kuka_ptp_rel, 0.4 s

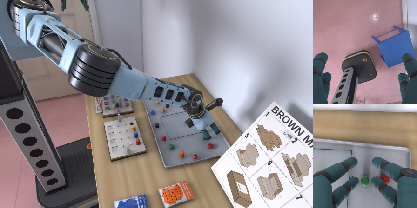R joints 73 74 -105 80 79 -28 110, 534 -505 47, 50 -5 -87, -10 -100 0, 22, tips 19 -19 131, 19 19 131, -19 19 131, -19 -19 131. L joints 109 117 -97 125 -92 103 -14, 277 478 247, 0 0 -100, 93 -38 0, 112, tips 19 66 131, 19 -66 131, -19 -66 131, -19 66 131. Torso joints 729. Base. Camera 99 -921 660, 34 68 -65, 90 -45 1

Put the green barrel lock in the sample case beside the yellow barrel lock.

R: PTP_REL {A1 -0.13, A2 -0.14, A3 0.06, A4 -0.21, A5 0.11, A6 0.07, A7 -0.10}
R: GRIP(15.1)
R: SET_thumb({thumb_x 0.0, thumb_y 5.8, thumb_z 0.0})
R: SET_index({index_x 0.0, index_y -5.1, index_z 0.1})
R: SET_middle({middle_x 0.0, middle_y -4.4, middle_z 0.2})
R: SET_ring({ring_x 0.0, ring_y 4.6, ring_z 0.1})
